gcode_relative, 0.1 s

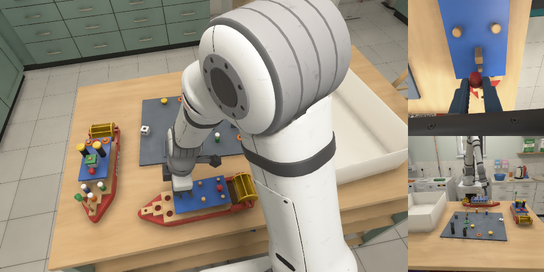R 392 201 122, 1 20 -98, -100 -1 -1, 18. Base. Camera 49 156 796, 60 -8 -79, -18 -98 -5

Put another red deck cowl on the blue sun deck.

G91 G1 X-1.5 Y0.6 Z-3.1 A0.0 B0.0 C0.0 S0.0
